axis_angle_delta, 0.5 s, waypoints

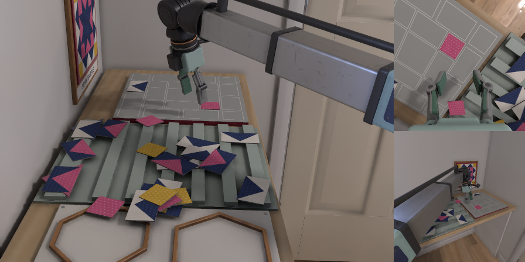R 857 -130 71, -3 -27 -96, -97 25 -4, 58. Base. Camera 141 730 510, 57 -70 -44, -76 -65 4

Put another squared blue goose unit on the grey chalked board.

position: -15.8 2.5 -1.4; rotation: -0.07 0.11 -0.99 34.3
base: 0.0 0.0 0.0
